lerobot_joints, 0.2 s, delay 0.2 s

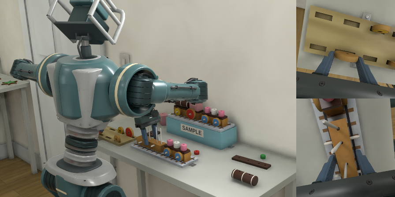R joints 77 6 -101 96 -103 89 8, 356 14 44, -2 -17 -99, -100 10 0, 48. L joints 53 88 -85 133 54 -58 50, 321 333 48, 26 -3 -97, -10 -100 0, 52. Torso joints 429. Base. Camera -914 -1175 762, 70 66 -29, 67 -74 -6
{"right_j1.pos": 76.7, "right_j2.pos": 6.5, "right_j3.pos": -100.9, "right_j4.pos": 96.0, "right_j5.pos": -103.4, "right_j6.pos": 89.2, "right_j7.pos": 7.7, "right_grip.pos": 43, "left_j1.pos": 52.8, "left_j2.pos": 88.1, "left_j3.pos": -84.7, "left_j4.pos": 133.4, "left_j5.pos": 53.7, "left_j6.pos": -57.9, "left_j7.pos": 50.1, "left_grip.pos": 47, "t1.pos": 429.0, "forward.pos": 0.0, "left.pos": 0.0, "turn_left.pos": 0.0}

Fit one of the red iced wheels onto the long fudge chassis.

{"right_j1.pos": 82.0, "right_j2.pos": 8.4, "right_j3.pos": -96.1, "right_j4.pos": 100.3, "right_j5.pos": -97.8, "right_j6.pos": 94.1, "right_j7.pos": 8.4, "right_grip.pos": 41, "left_j1.pos": 54.7, "left_j2.pos": 76.0, "left_j3.pos": -81.7, "left_j4.pos": 137.1, "left_j5.pos": 51.6, "left_j6.pos": -70.8, "left_j7.pos": 61.0, "left_grip.pos": 45, "t1.pos": 429.1, "forward.pos": -0.1, "left.pos": 0.0, "turn_left.pos": 0.0}
